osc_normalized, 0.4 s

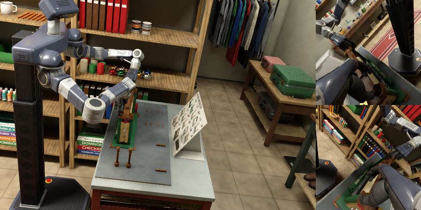R 400 -8 234, 0 -1 -100, -26 97 -1, 48, tips 19 12 125, 24 74 125, 7 75 125, -10 40 66, -21 39 59. L 426 280 235, 1 1 -100, 26 97 1, 46, tips 10 -13 124, 24 -74 126, 6 -74 125, -10 -40 66, -21 -39 59. Base. Camera 513 -1580 1114, 6 89 -46, 99 0 14

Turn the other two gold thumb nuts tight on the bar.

[0.101, 0.053, 0.000, 0.000, 0.000, 0.000, 0.28, -0.012, 0.025, -0.003, 0.000, 0.000, 0.000, 0.000, 0.000, 0.000, 0.000, 0.000, 0.000, 0.000, 0.000, 0.000, -0.123, 0.004, 0.001, 0.000, 0.000, 0.000, 0.29, 0.023, -0.023, 0.000, 0.000, 0.000, 0.000, 0.000, 0.000, 0.000, 0.000, 0.000, 0.000, 0.000, 0.000, 0.000, -0.002, -0.001, 0.000]
